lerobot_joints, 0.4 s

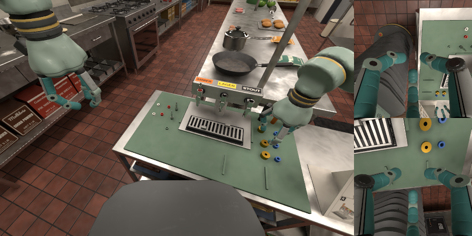R joints 124 63 -124 123 -108 95 -7, 390 -326 982, 0 0 -100, -85 -53 0, 45, tips 0 -31 147, 26 15 146, -26 15 146. L joints 120 50 -87 118 -107 130 35, 375 229 1147, 0 0 -100, 98 17 0, 28, tips 0 22 147, 19 -11 146, -19 -11 146. Torso joints 351. Base. Head 0 48. Camera 104 0 1383, 67 0 -74, 0 -100 0
{"right_j1.pos": 124.2, "right_j2.pos": 63.3, "right_j3.pos": -124.3, "right_j4.pos": 123.3, "right_j5.pos": -108.0, "right_j6.pos": 95.3, "right_j7.pos": -6.5, "right_grip.pos": 31, "right_thumb_x.pos": 0.0, "right_thumb_y.pos": -30.8, "right_thumb_z.pos": 146.8, "right_index_x.pos": 26.0, "right_index_y.pos": 15.0, "right_index_z.pos": 146.3, "right_middle_x.pos": -26.1, "right_middle_y.pos": 15.1, "right_middle_z.pos": 146.4, "left_j1.pos": 119.9, "left_j2.pos": 49.5, "left_j3.pos": -86.6, "left_j4.pos": 117.6, "left_j5.pos": -107.2, "left_j6.pos": 130.0, "left_j7.pos": 35.2, "left_grip.pos": 19, "left_thumb_x.pos": 0.0, "left_thumb_y.pos": 21.9, "left_thumb_z.pos": 146.6, "left_index_x.pos": 18.6, "left_index_y.pos": -10.8, "left_index_z.pos": 146.4, "left_middle_x.pos": -18.9, "left_middle_y.pos": -11.0, "left_middle_z.pos": 146.1, "t1.pos": 350.6, "forward.pos": 0.0, "left.pos": 0.0, "turn_left.pos": 0.0, "pan.pos": 0.1, "tilt.pos": 47.9}

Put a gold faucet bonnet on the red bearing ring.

{"right_j1.pos": 110.1, "right_j2.pos": 68.7, "right_j3.pos": -125.5, "right_j4.pos": 118.2, "right_j5.pos": -116.3, "right_j6.pos": 85.2, "right_j7.pos": -31.7, "right_grip.pos": 32, "right_thumb_x.pos": 0.0, "right_thumb_y.pos": -30.8, "right_thumb_z.pos": 146.9, "right_index_x.pos": 26.5, "right_index_y.pos": 15.7, "right_index_z.pos": 146.4, "right_middle_x.pos": -26.9, "right_middle_y.pos": 15.3, "right_middle_z.pos": 146.4, "left_j1.pos": 120.0, "left_j2.pos": 49.5, "left_j3.pos": -86.7, "left_j4.pos": 117.5, "left_j5.pos": -107.2, "left_j6.pos": 130.1, "left_j7.pos": 35.0, "left_grip.pos": 19, "left_thumb_x.pos": 0.0, "left_thumb_y.pos": 21.2, "left_thumb_z.pos": 146.6, "left_index_x.pos": 18.8, "left_index_y.pos": -10.8, "left_index_z.pos": 146.4, "left_middle_x.pos": -19.0, "left_middle_y.pos": -11.0, "left_middle_z.pos": 146.1, "t1.pos": 349.7, "forward.pos": 0.0, "left.pos": 0.0, "turn_left.pos": 0.0, "pan.pos": 0.1, "tilt.pos": 47.9}
